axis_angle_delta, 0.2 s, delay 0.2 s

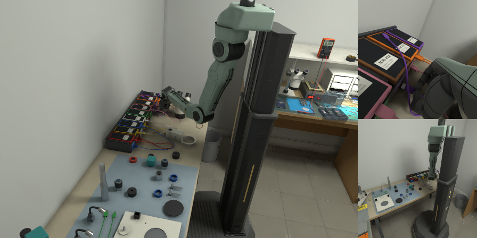R 357 -516 778, 22 -5 -97, -23 -97 0, 0, tips 22 45 129, 25 62 131, 8 53 79, -13 51 70. Base. Camera 406 1177 1745, -9 -85 -52, -100 7 6

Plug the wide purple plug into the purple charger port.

position: 0.3 -0.3 -0.2; thumb: 0.1 0.3 -0.2; index: 0.1 -0.4 -0.2; middle: 0.0 0.0 0.2; ring: 0.0 -0.1 0.1
base: 0.0 0.0 0.0
